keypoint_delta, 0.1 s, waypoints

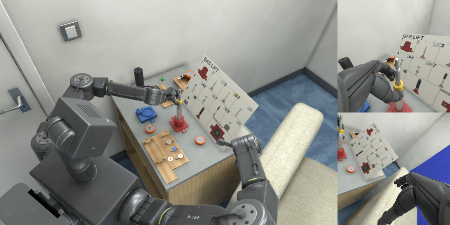R 261 819 494, 0 100 0, 56 0 83, 81, tips 13 -10 103, 18 89 104, 3 90 105, -11 90 102, -24 88 86. L 37 929 859, 59 81 2, 1 1 -100, 34, tips 13 -16 105, 20 -63 105, 6 -63 105, -8 -34 54, -18 -33 47. Base. Camera 1865, -1 77 64, 100 1 0

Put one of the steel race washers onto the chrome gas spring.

R499500500501500500501499500 L475490500500500504500500496t500500500i500500500m500500500r500500502l500500501 B500500500
